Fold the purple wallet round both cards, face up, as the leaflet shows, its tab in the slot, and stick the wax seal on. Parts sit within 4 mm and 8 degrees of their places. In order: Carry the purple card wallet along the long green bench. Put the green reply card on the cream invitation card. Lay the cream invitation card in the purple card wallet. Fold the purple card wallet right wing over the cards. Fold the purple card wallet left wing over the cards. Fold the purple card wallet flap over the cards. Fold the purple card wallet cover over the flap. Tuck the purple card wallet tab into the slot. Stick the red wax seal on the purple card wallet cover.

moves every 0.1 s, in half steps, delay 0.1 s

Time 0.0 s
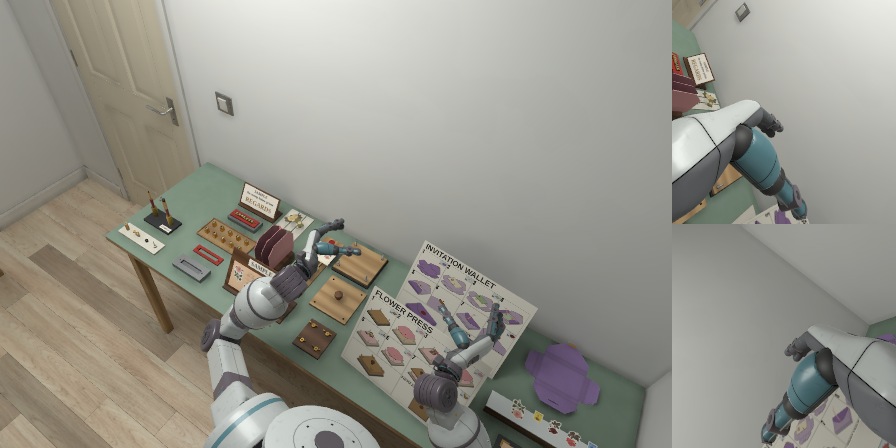C547 R603765422502498600600491497119t521486652i530630654m506630655e620859315 L520766488594506534534487407119t521513652i530370654m506370654e416856447

hold
R500496500e489508508 L500496500
R497488499e463522525 L499488498e521504500
R497478499e442528536 L497480499e535504497
R498470501e434520538 L498472501e535494497
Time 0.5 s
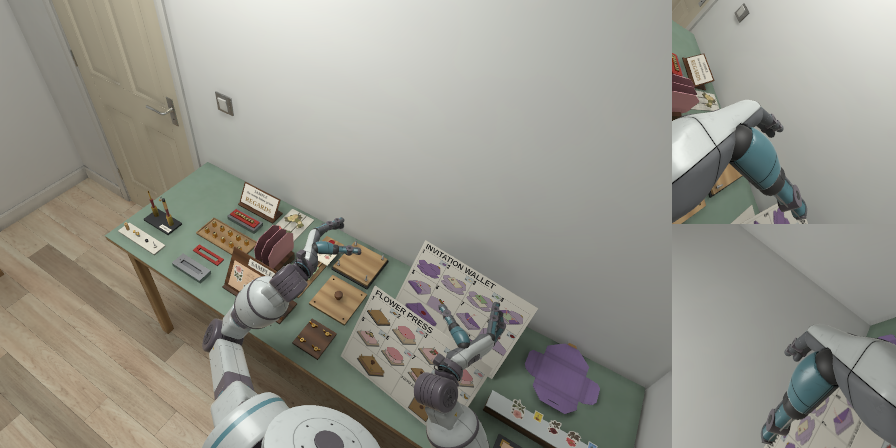C547 R602763422502498600600490498119t521486652i530630654m506630655e617861317 L520764487594506534534487407119t521513652i530370654m506370654e418856447

R498462501e435506535 L500462500e535482497
R499454498e435494535 L499452498e536474499
R499446498e437486539 L499446498e535468501
R500446500502500499500e444478535 L500448500e532464501
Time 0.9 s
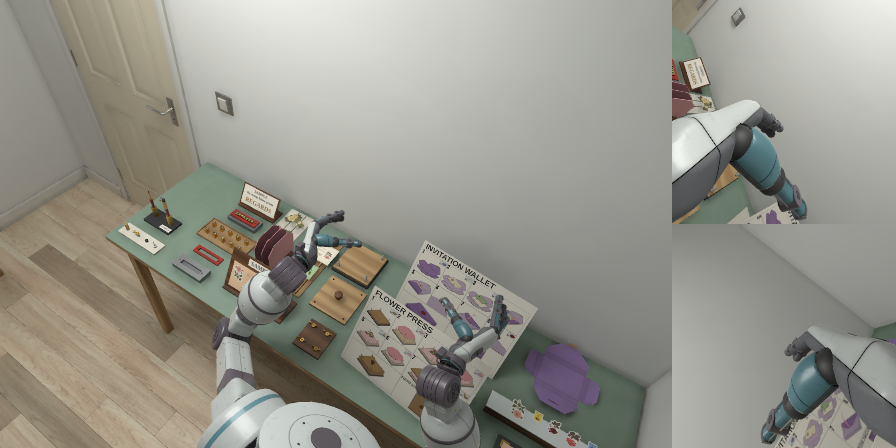C547 R603753422502498600600491498119t521486652i530630654m506630655e603862326 L520755487594506534534487407119t521513652i530370654m506370654e426852447

R498454501e453476523 L500454500e524468498
R500458500e459474520 L500456500502500499500e523468497
R500460500e464474517 L500458500e520472496
R498458501e467470518 L500460500e520468498
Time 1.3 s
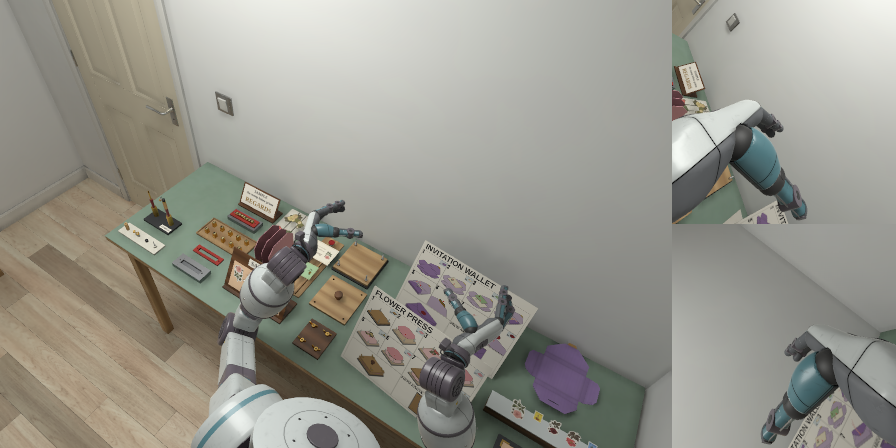C547 R602743422502497600599490498119t521486652i530630654m506630655e593857332 L520744487594506534534488407119t521513652i530370654m506370654e432845447

R500460500e467470515 L500462500e519468497
R500462500e468470513 L500462500e518470495
R500460500e469468515 L500458500e520466496
R499458498e469466515 L500458500e520466496
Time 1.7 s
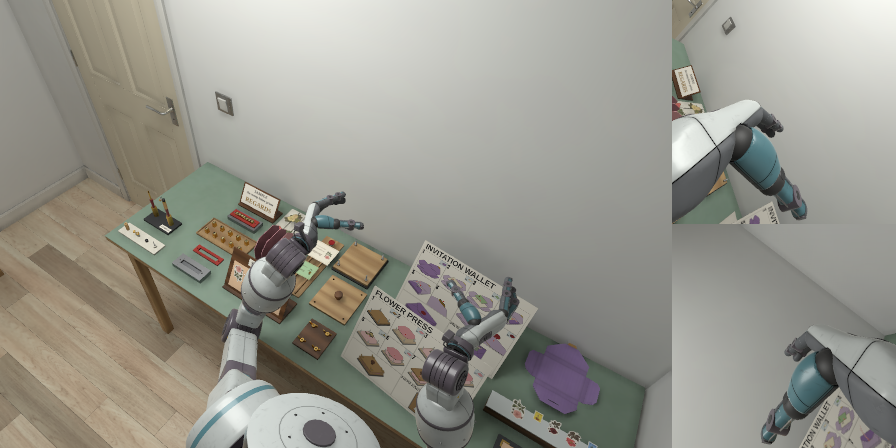C547 R602734422502497600599490498119t521486652i530630654m506630655e586850335 L520735487594505534534488407119t521513652i530370654m506370654e436838446

R499460498e471466509 L500462500e517468493
R498460501e469466510 L500460500e517466493
R500456500e468462513 L499456498e520464496
R500456500e466462514 L499456498e522464495
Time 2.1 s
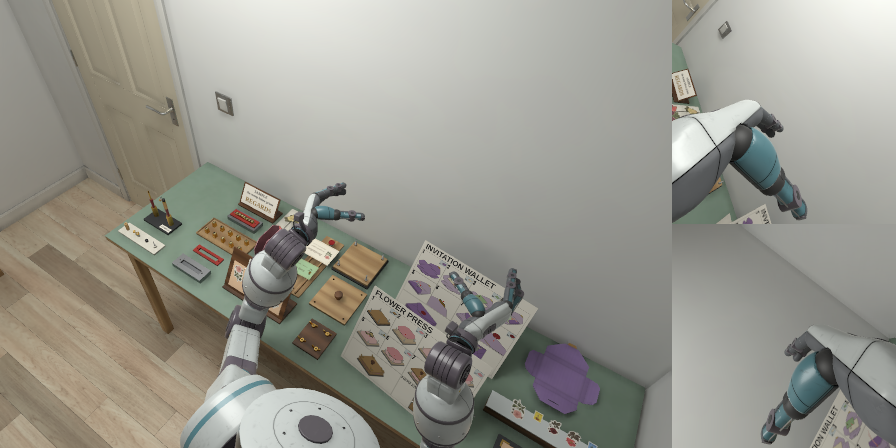C547 R602725422502497600599490498119t521486652i530630654m506630655e579843338 L520726487594505534534488407119t521513652i530370654m506370654e440830445

R500456500e467462511 L502458499e521466493
R500458500e468462508 L500458500e519466489
R499458498e465460507 L500458500e521464489
R497458499e463460507 L500458500e522466486
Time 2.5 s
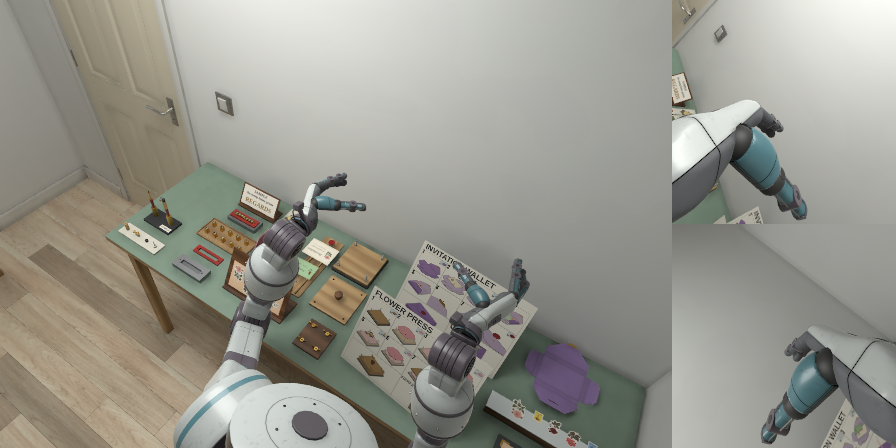C547 R602715422502497600599490498119t521486652i530630654m506630655e572834340 L520717487594505534534488407119t521513652i530370654m506370654e445822444

R498456501e457458510 L500458500e525466484
R501460502e454458507 L500458500e527466483
R501464502e450460504 L500464500e529470478
R501472502e447466499 L501472502e525476470
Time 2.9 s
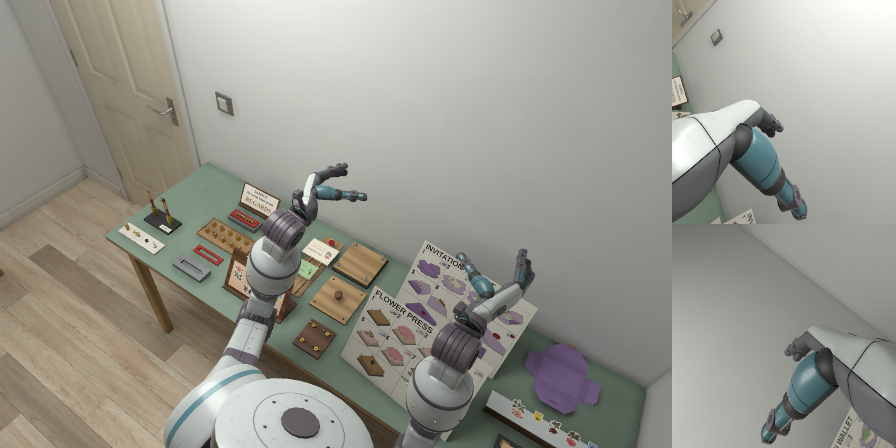C547 R602706422502497600599490498119t521486652i530630654m506630655e563824342 L520707487594505534534488407119t521513652i530370654m506370654e450814440

R503484501e445472496 L504482503e523484467
Re449484503 L504496503498500501500e527494474
R502506504498500501500e461496512 L502504504e525504487
L502504504
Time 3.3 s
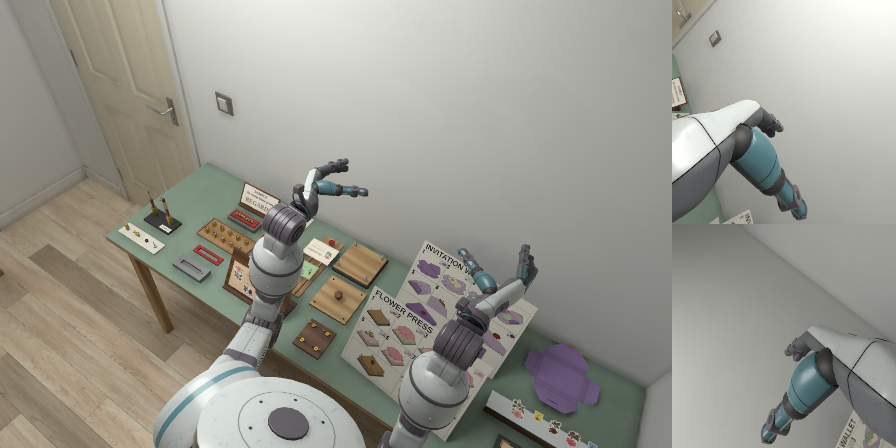C547 R603704422502497600600490498119t521486652i530630654m506630655e552819342 L520705487594506533534487407119t521513652i530370654m506370654e456811434

hold
hold
hold
R502500492497500499500e521502489 L502500495501500502500
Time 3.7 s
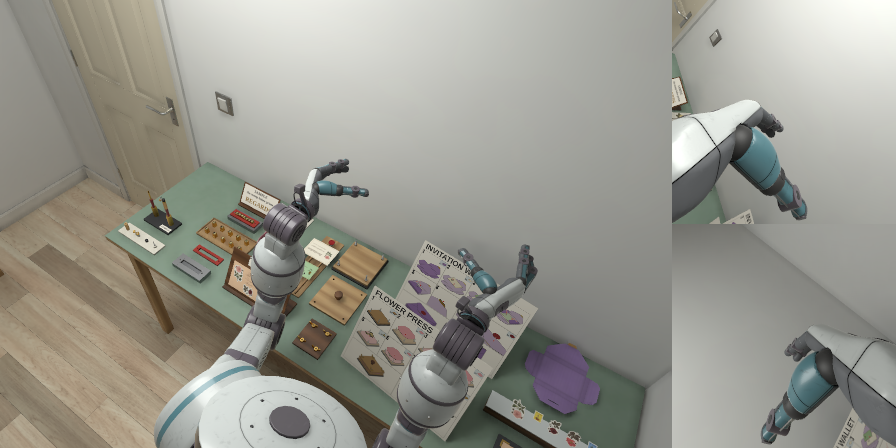C547 R603704423502498600600491498119t521486652i530630654m506630655e550819343 L520705488594506533534487407119t521513652i530370654m506370654e457812433

R506508485494500497500e545506473 L503506494503502505500
R513518474489498492500e573510451 L508514489506506511500
R519526464484496491500e599508430 L510520485508508514500
R523528454479494486500e621502409 L510524481511510517500
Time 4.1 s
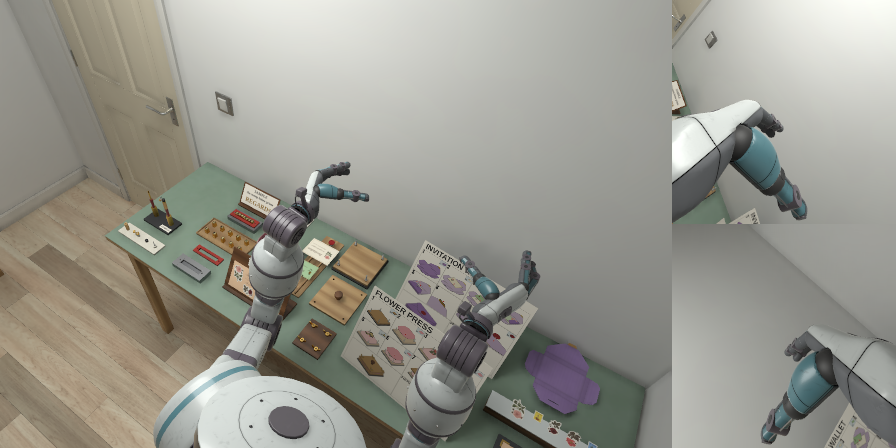C547 R604708419501504600599487499119t521486652i530630654m506630655e559820337 L521708486595511531532492406119t521513652i530370654m506370654e455813433

R526536447476492486500e631496390 L513530477513514520500
R527542442472492486500e613494390 L513536474515516524500
R528544439468492483500e586492403 L515536474516516525500
R527544437467492481500e568494408 L515540474514516526500
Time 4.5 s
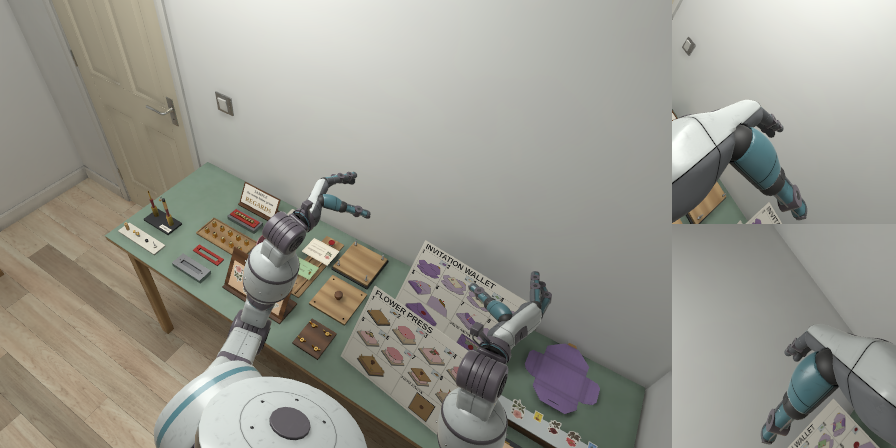C547 R610717407498523597597476507119t521486652i530630654m506630655e583821315 L525716480595523523522506403119t521514652i530370654m506370654e446815431

R528548439468492483500e560494406 L515542474514516526500
R530546438470492482500e554492407 L515540474516516525500
R530548438468492483500e550490407 L517540473516516525500
R528548439468492483500 L519540472514516526500
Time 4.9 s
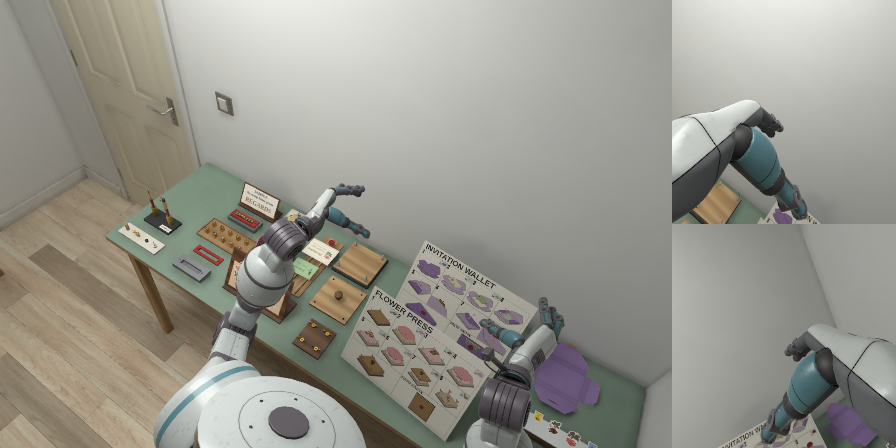C547 R616728394498545589592466519119t521486652i530630654m506630655e596819295 L528726474591539516508521403119t521514652i530370654m506370654e435816430

R527544440470492482500 L519538472516516525500
R527548442468492483500 L519540472516516525500
R529548441468492483500 L519542472514516526500
R528548442470492482500 L520540473514516526500
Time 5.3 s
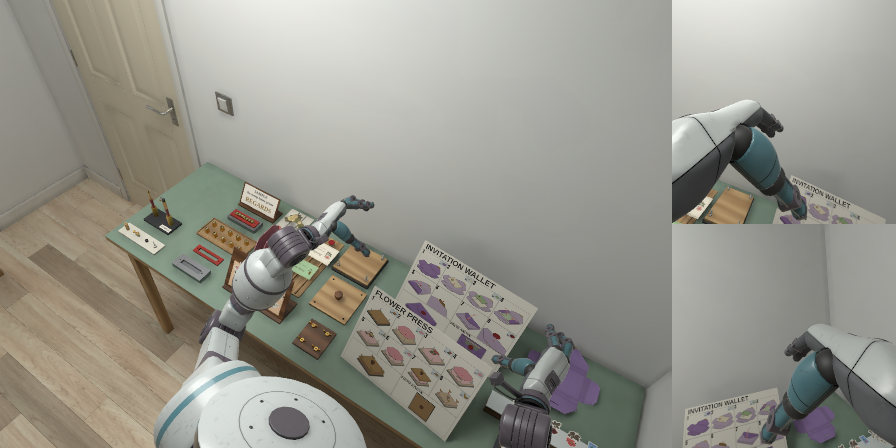C547 R622740380501565576586460533119t521486652i530630654m506630655e605817275 L532736468583555511491532406119t521514652i530370654m506370654e426815429

R527550442468492483500 L519540472515516528500
R527548440468492483500 L519540472517516527500
R525548441470492482500 L519540472516516525500
R526550443471494484500 L520542471514516526500
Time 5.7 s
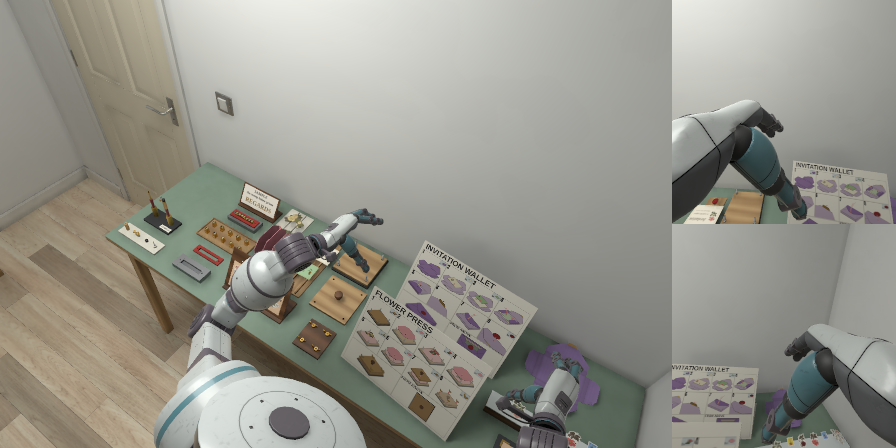C547 R628752366507580560578458547119t521486652i530630654m506630655e609812255 L535746462571570510473540412119t521514652i530370654m506370654e419810431

R527550442469494485500 L520540471514516526500
R528550442468492483500 L520542471514516526500
R526552443470492482500 L520542471514518526500
R524550444470494482500 L520542471516518525500
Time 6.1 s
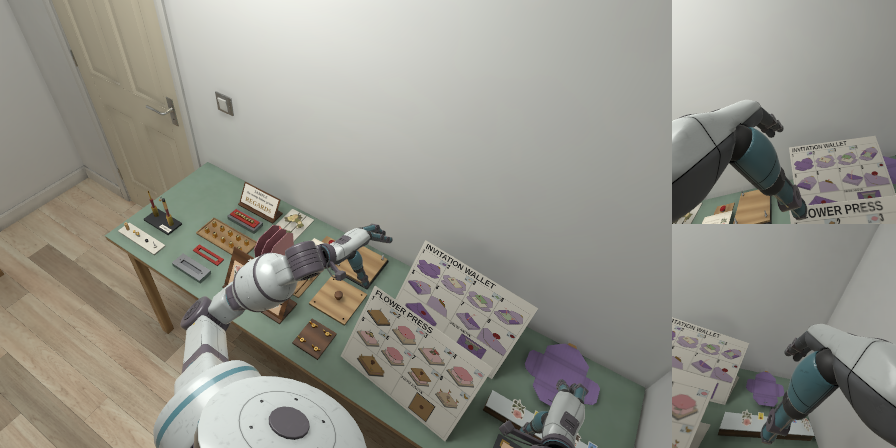C547 R634763353515590540569461561119t521486652i530630654m506630655e610807236 L539756455557581511455542422119t521514652i530370654m506370654e414805434

R523548446471494484500 L520542471516516525500
R520540453474494487500 L520542471514516526500
R517534461478494489500 L520542471514516526500
R512526473485496492500 L520540471514514526500
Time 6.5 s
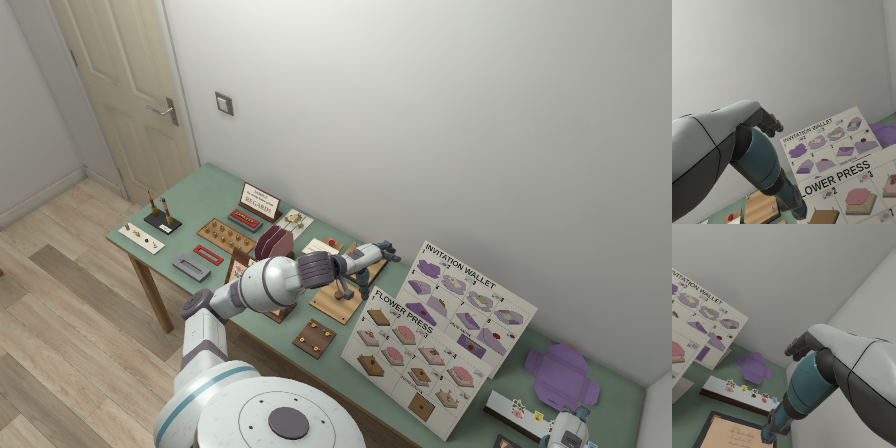C547 R639773341525594523562467571119t521486652i530630654m506630655e608801220 L543765449541590515437540433119t521514652i530370654m506370654e414800438

R508516482491498496500 L519540472513514525500
R504508491496500497500 L516534475511514521500
R501502497499500498500 L514528479509512516500
L510520485506508511500
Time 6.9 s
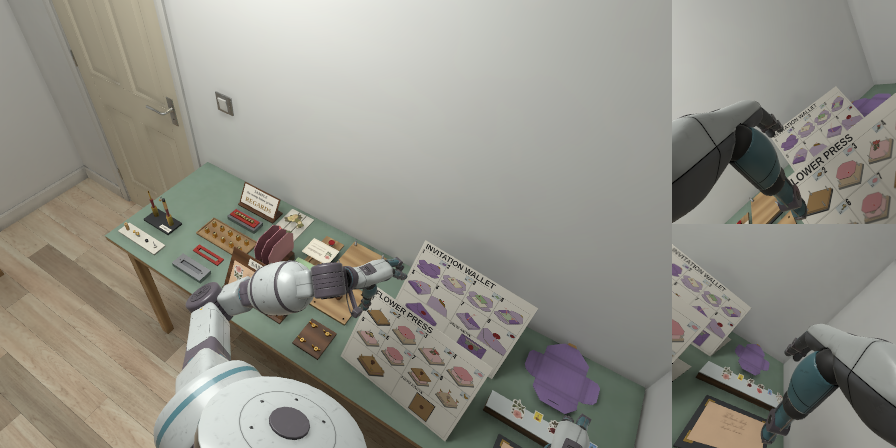C547 R641777338528594517560469574119t521486652i530630654m506630655e607798214 L546774443527594521424534444119t521514652i530370654m506370654e418796441

L507514492504504507500
L503506496503502505500
L501502497
hold
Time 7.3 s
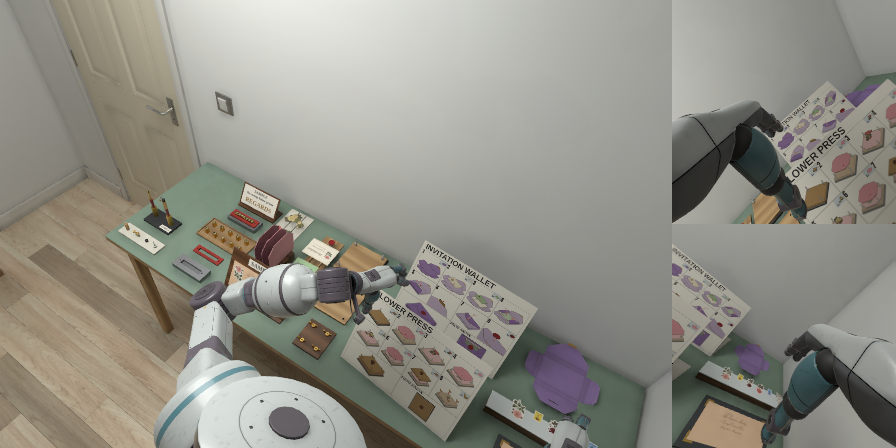C547 R641776338528594517560469574119t521486652i530630654m506630655e607798214 L547776442523595523421532448119t521514652i530370654m506370654e421796442

L500500500
E501500
E514500
E541500
E576499
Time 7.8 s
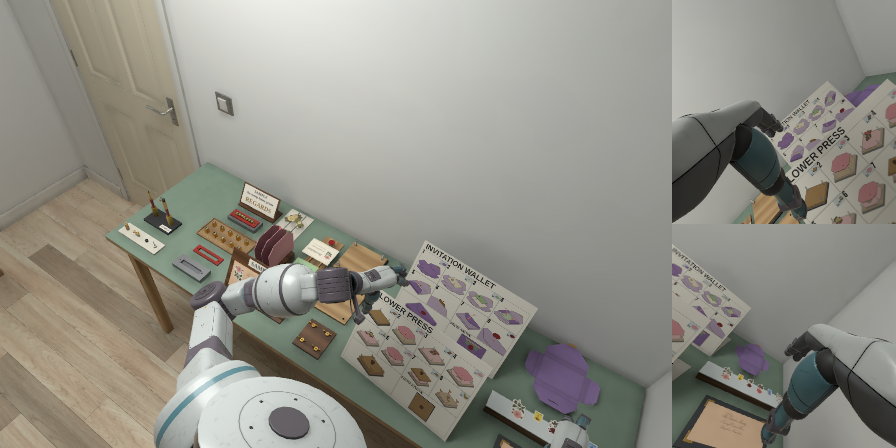C547 R641776338528594517560469574119t521486652i530630654m506630655e607798214 L547776441523595523421532448119t521514652i530370654m506370654e421796442

E604499
E618499
E613499
E589499
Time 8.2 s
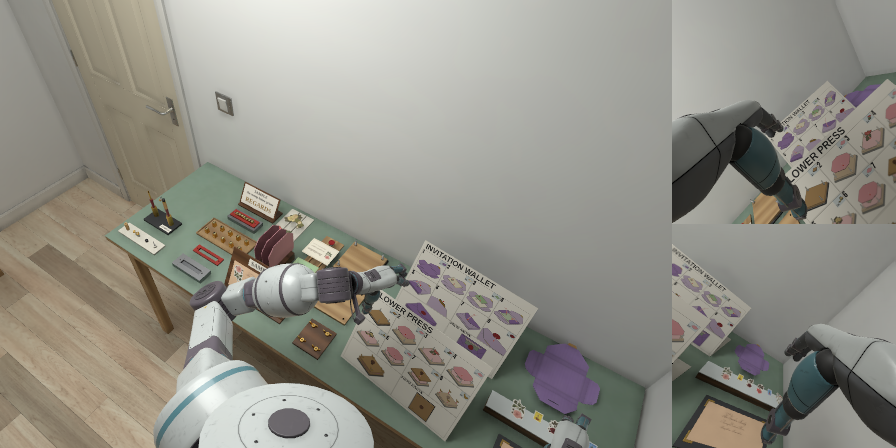C547 R641776338528594517560469574119t521486652i530630654m506630655e607798214 L547776441523595523421532448119t521514652i530370654m506370654e421796442

E554500
hold
hold
hold
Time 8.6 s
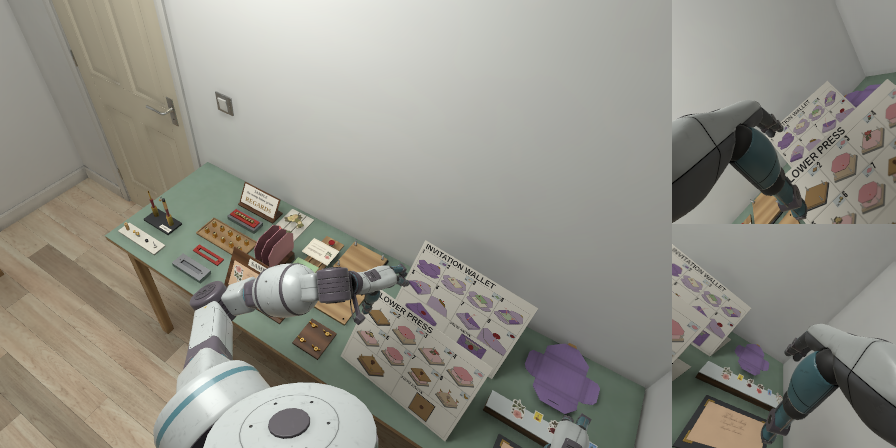C547 R641776338528594517560469574119t521486652i530630654m506630655e607798214 L547776441523595523421532448119t521514652i530370654m506370654e421796442

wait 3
E498500
E483500
E456501
E423502
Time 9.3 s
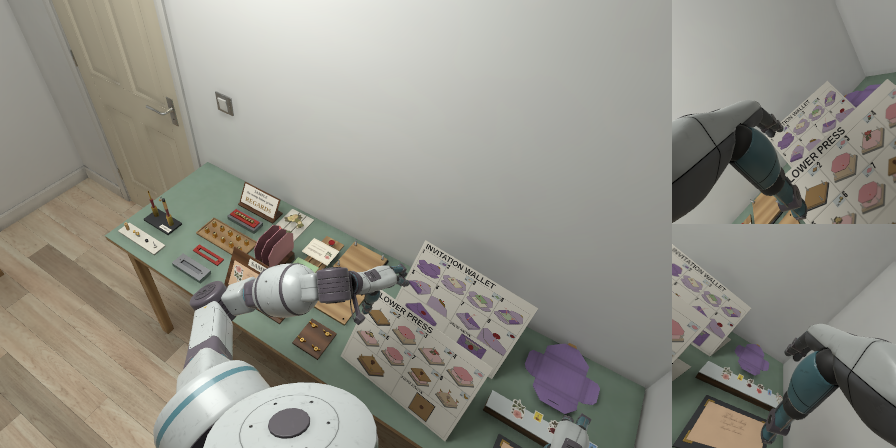C547 R641776338528594517560469574119t521486652i530630654m506630655e607798214 L547776441523595523421532448119t521514652i530370654m506370654e421796442

E391504
E367505
E353505
E350505
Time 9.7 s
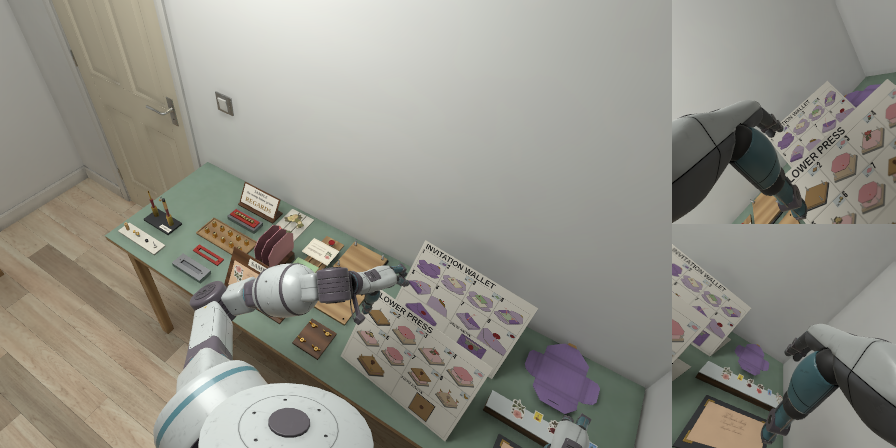C547 R641776338528594517560469574119t521486652i530630654m506630655e607798214 L547776441523595523421532448119t521514652i530370654m506370654e421796442

E358504
E378504
E406503
E442502
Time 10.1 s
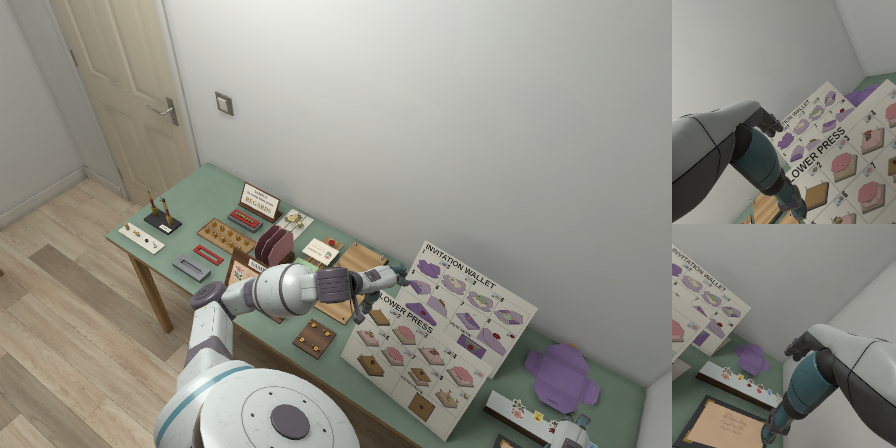C547 R641776338528594517560469574119t521486652i530630654m506630655e607798214 L547776441523595523421532448119t521514652i530370654m506370654e421796442

hold
hold
hold
hold
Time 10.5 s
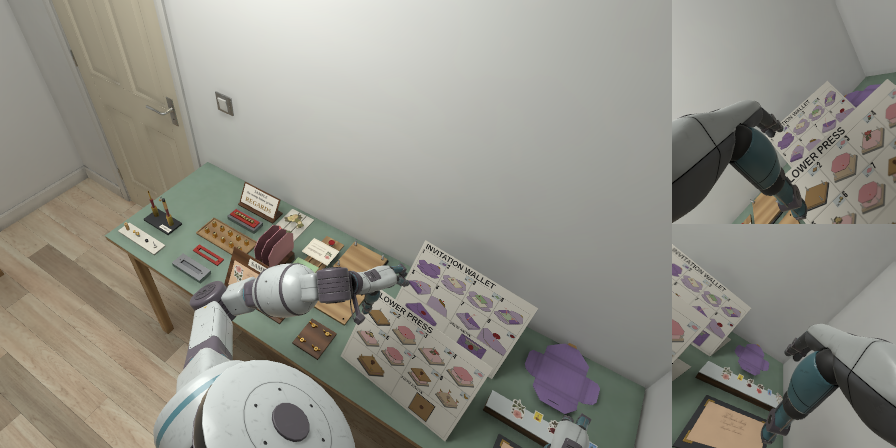C547 R641776338528594517560469574119t521486652i530630654m506630655e607798214 L547776441523595523421532448119t521514652i530370654m506370654e421796442

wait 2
R503506506t500501500i500499500m500499500
R508514514t500504501i500496501m500495500
R514522524502498501500t500507501i500493501m500492500
R520530533502496501500t500509501i500491501m500490500
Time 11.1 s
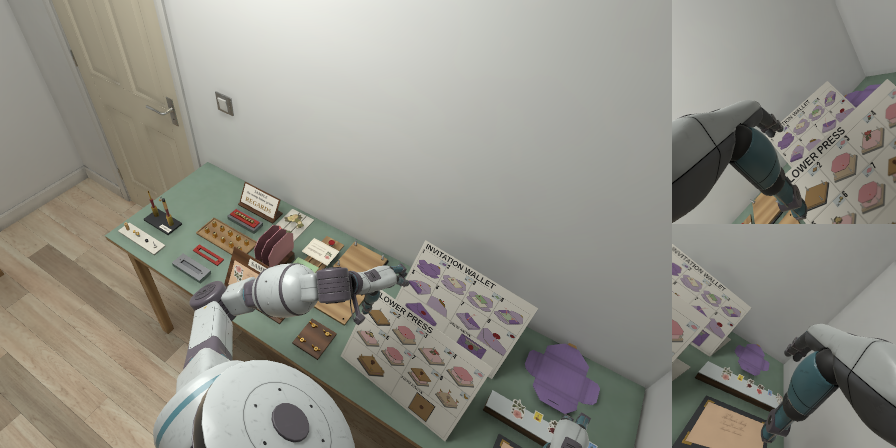C547 R642778339528594517560469574119t521488652i530628654m506629654e607799215 L547776441523595523421532448119t521514652i530370654m506370654e421796442

R528540542502496501500t500511500i500490500m500490500
R532550552504496500500t500511500i500490500m500489500
R535554558504496500500t500511500i500490500m500489500
R537554559504496500500t500511500i500490500m500489500
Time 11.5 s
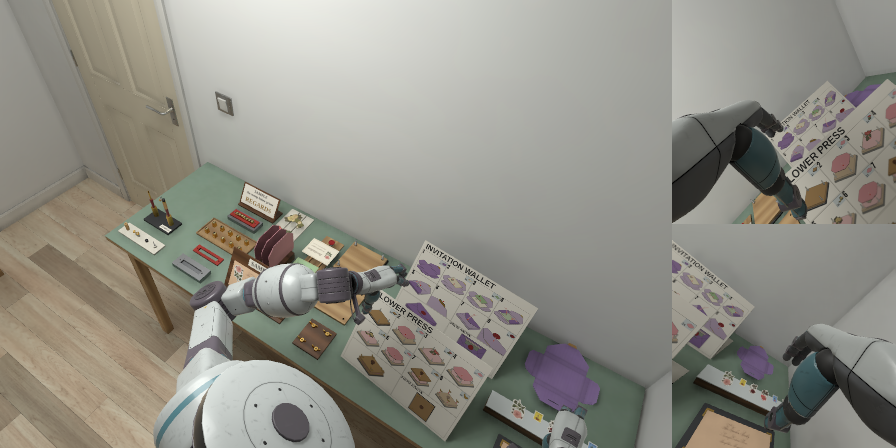C547 R647786348526594520558468575094t522501653i530615655m506616654e606804221 L547776441523595523421532448119t521514652i530370654m506370654e421796442

R539554560504496500500t500511500i500489500m500489500
R537558559504496500500t500511500i500490500m500489500
R537556559504496500500t500511500i500489500m500489500
R538556557504496500500t500510500i500489500m500489500
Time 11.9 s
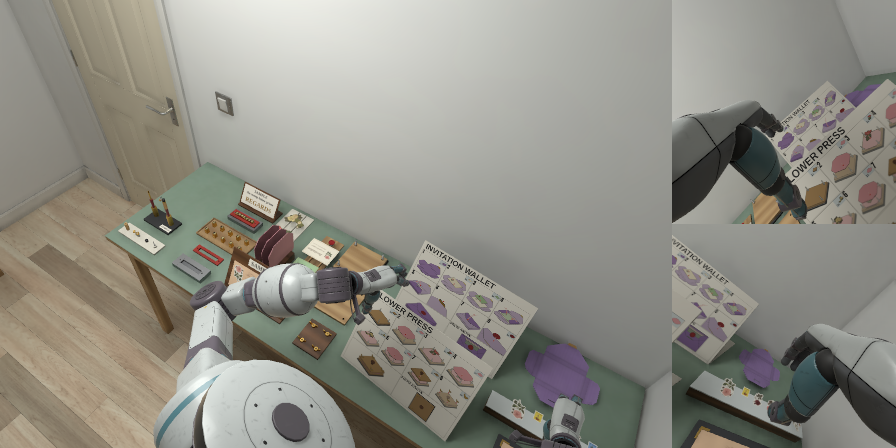C547 R655798361525594523556467576068t522514653i530602655m506602655e605810231 L547776441523595523421532448119t521514652i530370654m506370654e421796442

R538554557504496500500t500509500i500495500m500495500
R537552555504496500500t500502500i500495500m500495500
R539548551504496500500t500502500
R540548547504498500500i500497500m500499500
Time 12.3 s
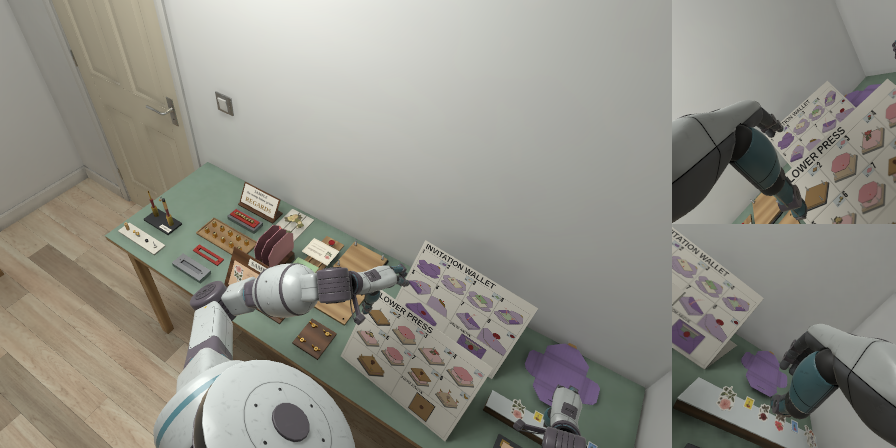C547 R664810374523594526554466577048t522524653i530593655m506592654e605815241 L547776441523595523421532448119t521514652i530370654m506370654e421796442

R539548544504498500500t500511498i500492498m500496499
R540544542t500502500i500499500m500499500
R541542541503498499500i500501500
R541544541503498499500i500504501
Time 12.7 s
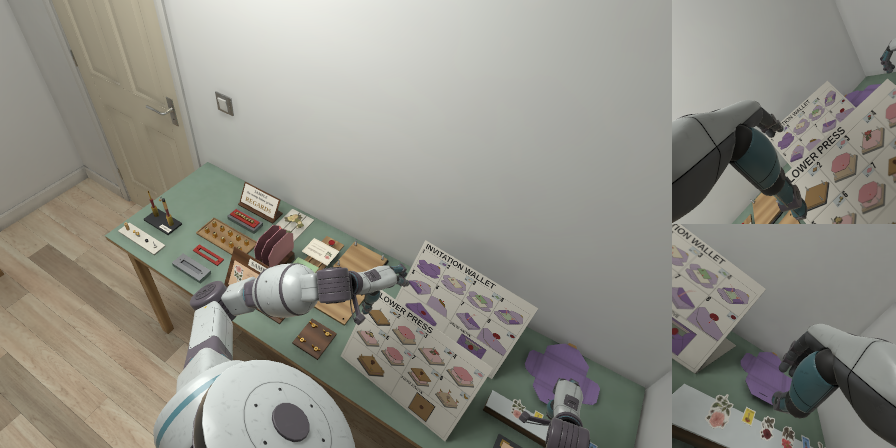C547 R672820384521594528553465577037t522530652i530586654m506589654e604817250 L547776441523595523421532448119t521514652i530370654m506370654e421796442

R541542541503498499500m500501500
R539542540503498499500
R534542536
R531542530503500499500
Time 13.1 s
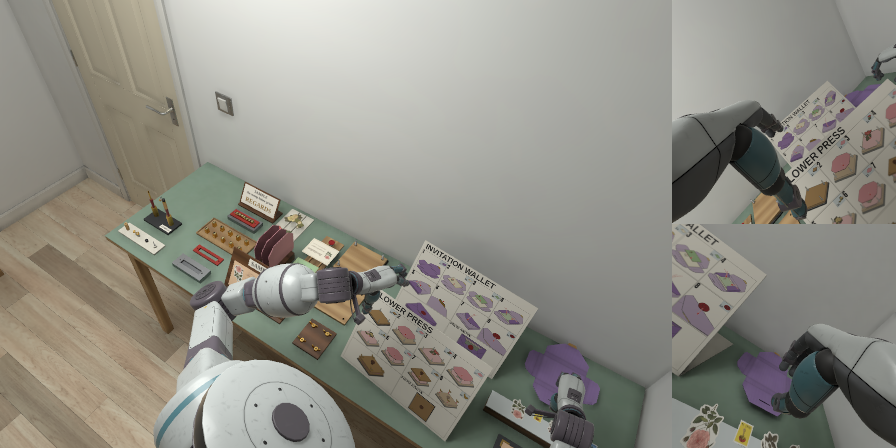C547 R681829393521593530552464578043t521527653i530590655m506590654e605817259 L547776441523595523421532448119t521514652i530370654m506370654e421796442

R525538524
R519538516
R510536511
R504534505
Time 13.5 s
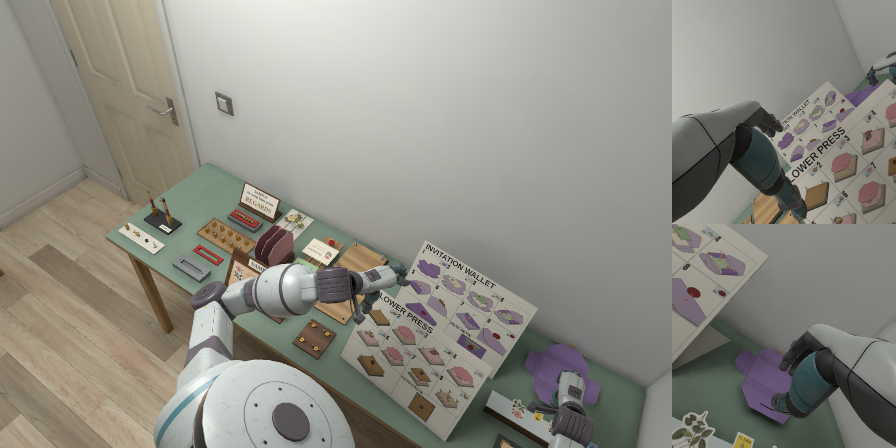C547 R687838399520593531552463577043t521527653i530590655m506590654e605817265 L547776442523595523421532448119t521514652i530370654m506370654e421796442

R502528501500498500500
R501524498
R501514498
R498512499
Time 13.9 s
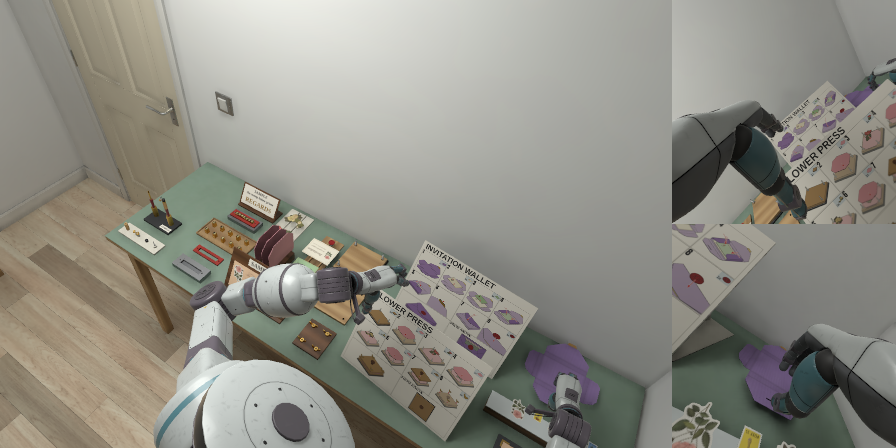C547 R687844400520593531551463578043t521527653i530590655m506590654e604818266 L547776441523595523421532448119t521514652i530370654m506370654e421796442

R500504500
hold
hold
hold
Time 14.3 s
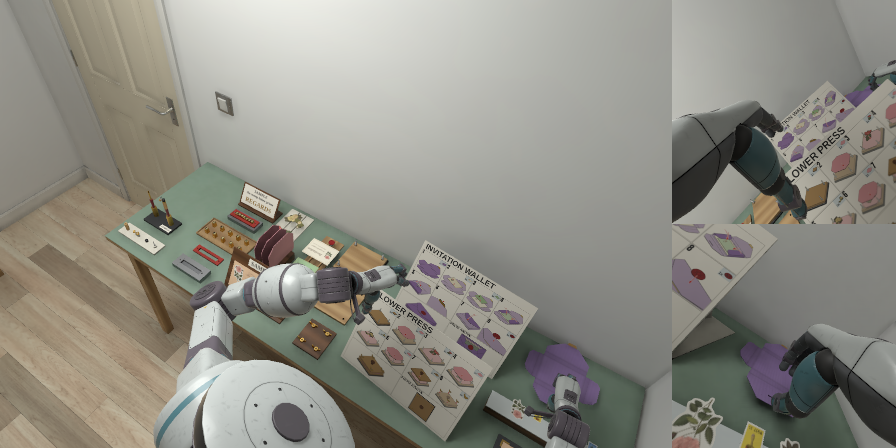C547 R687846400520593531551463578043t521527653i530590655m506590654e604818266 L547776442523595523421532448119t521514652i530370654m506370654e421796442

hold
R501504498504500498500
R503510499505502496500
R503514499504502498500
R503510499504500498500
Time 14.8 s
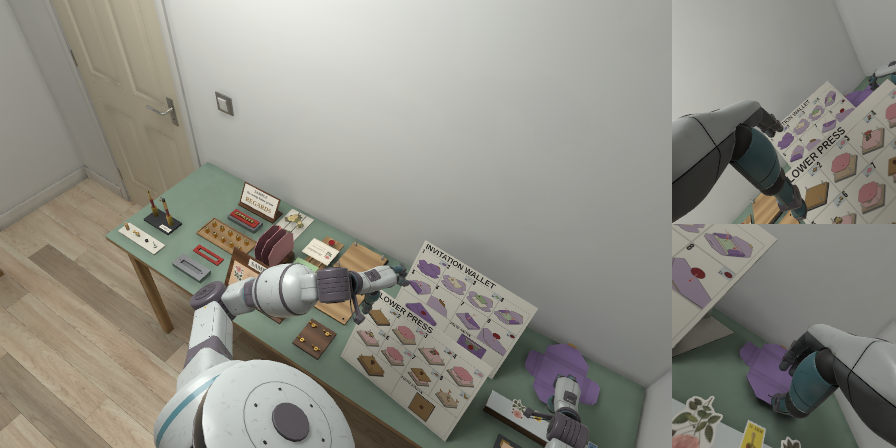C547 R688847400522592532551461577043t521527653i530590655m506590654e603819266 L547777441523595523421532448119t521514652i530370654m506370654e421796442

R503510499505500496500
R503512499505500496500
R503512499505500496500
R501512498506500497500
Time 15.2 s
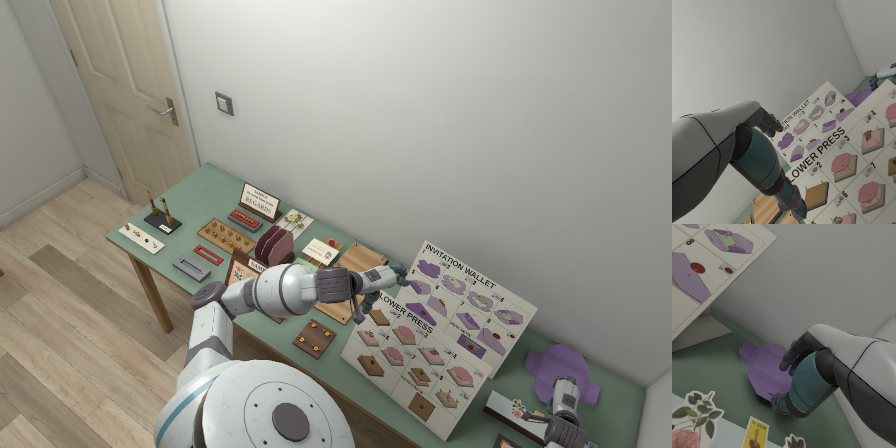C547 R688849400524590535550457575043t521527653i530590655m506590654e601821265 L547776441523595523421532448119t521514652i530370654m506370654e421796442

R500514500506500497500
R500512500506500497500
R500512500505500496500
R498514499505500496500
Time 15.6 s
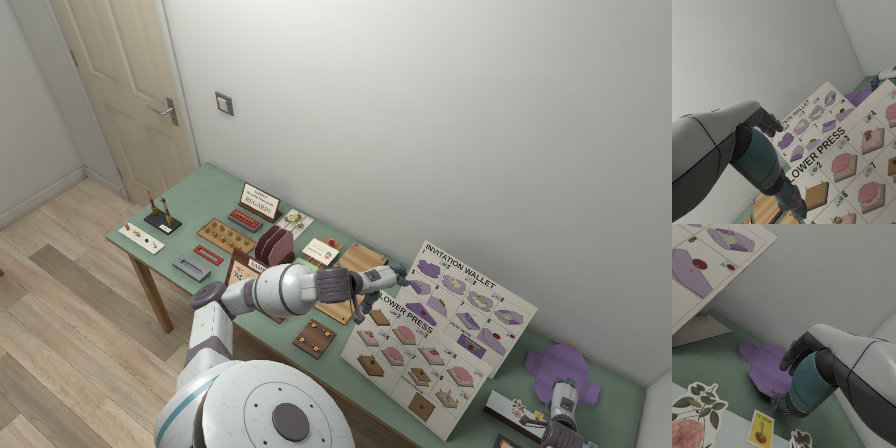C547 R689851400526588540549453573043t521527653i530590655m506590654e600823264 L547776441523595523421532448119t521514652i530370654m506370654e421796442

R497512501
R500510500
R502508501
R502508501
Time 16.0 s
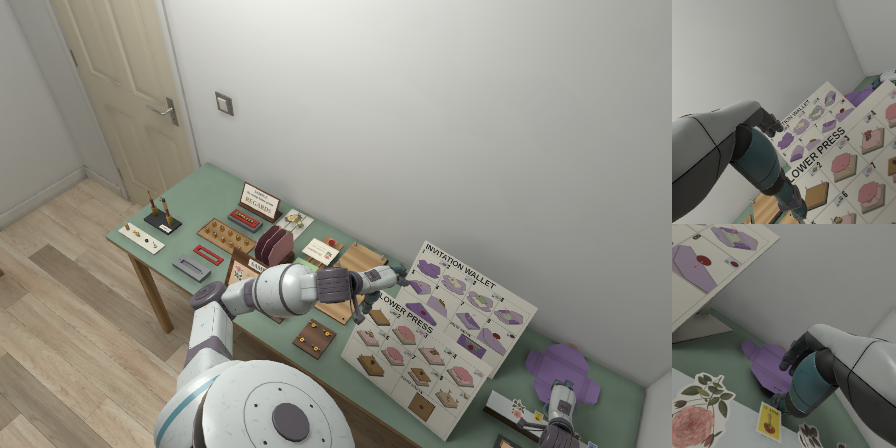C547 R689854400528587541548450572043t521526653i530590655m506590654e598824263 L547776441523595523421532448119t521514652i530370654m506370654e421796442

R499508502
R500500500
Rt500499500
hold
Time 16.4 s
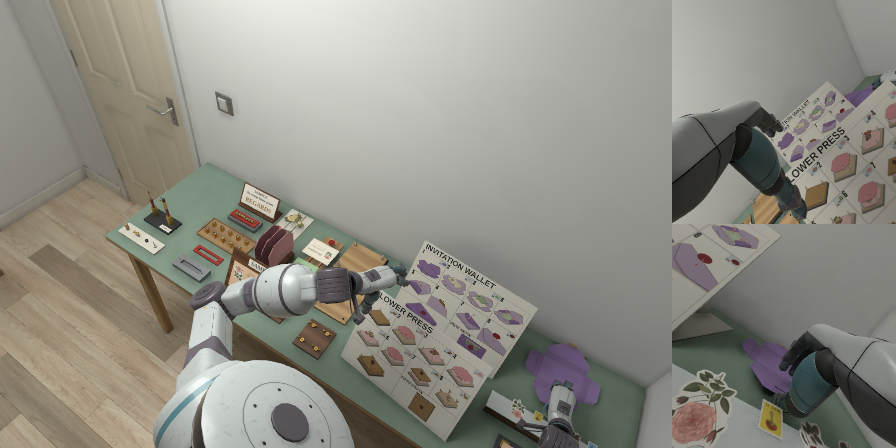C547 R689855399528587541548450572043t521527653i530590655m506590654e598824264 L547776441523595523421532448119t521514652i530370654m506370654e421796442

hold
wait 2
R499500502503500499500
R501500503504500498500
R502498504505500496500
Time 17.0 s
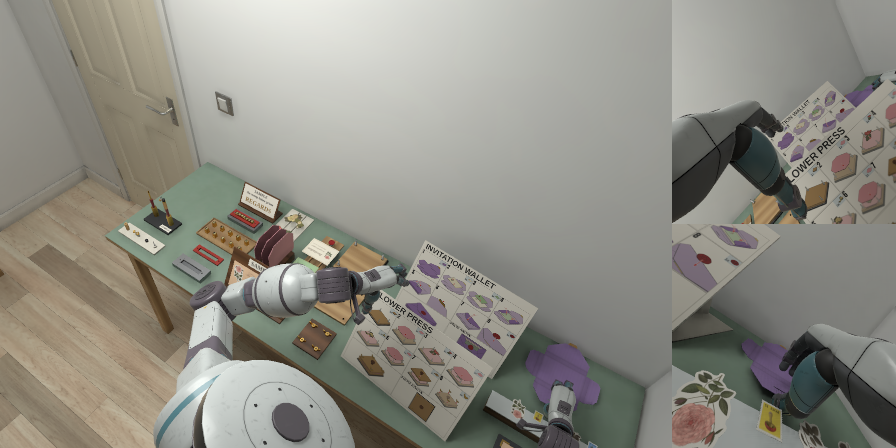C547 R689854400528586542548450572044t521526653i530590655m506590654e598824263 L547776441523595523421532448119t521514652i530370654m506370654e421796442

R502498504509500493500
R504500505512500491500
R504500505515500490500
R503500506515500490500
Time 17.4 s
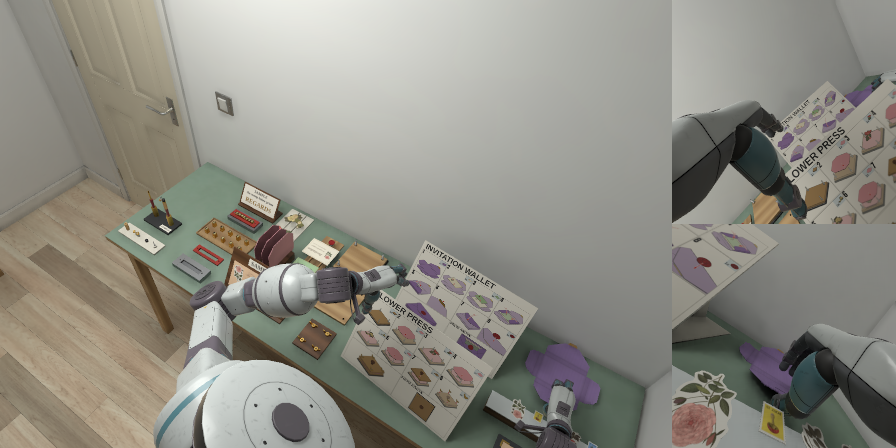C547 R689854401532582547546443569044t521525653i530590655m506590654e597825263 L547776441523595523421532448119t521514652i530370654m506370654e421796442

R503500506514500492500
R504498505511500493500
R504500505509500493500
R504502505508500495500
